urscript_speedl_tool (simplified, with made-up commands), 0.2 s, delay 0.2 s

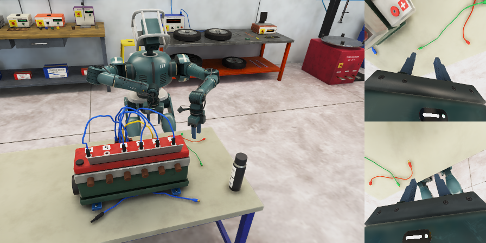R -127 801 1227, 0 99 11, -100 0 1, 46. L 110 771 1077, 7 100 -4, 47 0 88, 46. Base. Camera 954, 3 54 84, 100 -5 0

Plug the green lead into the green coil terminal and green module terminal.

right: speedl(in_tool([-0.046, -0.091, 0.051, 0.04, -0.31, 0.25]), a=5)
right: rq_move(148)
left: speedl(in_tool([-0.026, 0.009, 0.065, 0.14, -0.32, 0.65]), a=5)
left: rq_move(147)
set_base([0.000, 0.000, 0.00])
